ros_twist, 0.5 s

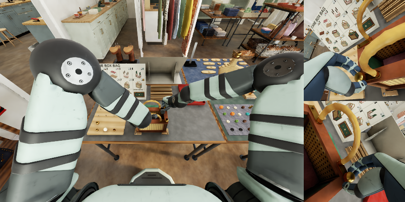R 514 -90 146, -1 -1 -100, 95 32 -1, 21, tips 12 23 104, 20 57 106, 5 57 105, -8 34 51. L 425 93 147, 0 0 -100, -88 -48 0, 21, tips 14 -23 104, 19 -58 105, 6 -57 105, -9 -34 51. Base. Head 0 50. Camera 131 0 680, 64 0 -77, 0 -100 0

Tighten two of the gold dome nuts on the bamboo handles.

right_twist: {linear: {x: 0.000, y: -0.001, z: 0.000}, angular: {x: 0.01, y: 0.01, z: 0.20}}
right_gripper: {position: 0.000}
right_thumb: {thumb_x: 0.003, thumb_y: 0.027, thumb_z: -0.008}
right_index: {index_x: -0.001, index_y: -0.010, index_z: -0.004}
right_middle: {middle_x: -0.001, middle_y: -0.010, middle_z: -0.006}
right_ring: {ring_x: 0.000, ring_y: 0.000, ring_z: -0.005}
left_twist: {linear: {x: -0.001, y: -0.001, z: -0.001}, angular: {x: 0.02, y: 0.00, z: 0.20}}
left_gripper: {position: 0.001}
left_thumb: {thumb_x: 0.003, thumb_y: -0.025, thumb_z: -0.007}
left_index: {index_x: -0.001, index_y: 0.013, index_z: -0.002}
left_middle: {middle_x: -0.002, middle_y: 0.010, middle_z: -0.004}
left_ring: {ring_x: 0.000, ring_y: 0.000, ring_z: -0.004}
cmd_vel: {linear: {x: 0.000, y: 0.000}, angular: {z: 0.000}}
head: {pan: 0.00, tilt: 0.00}
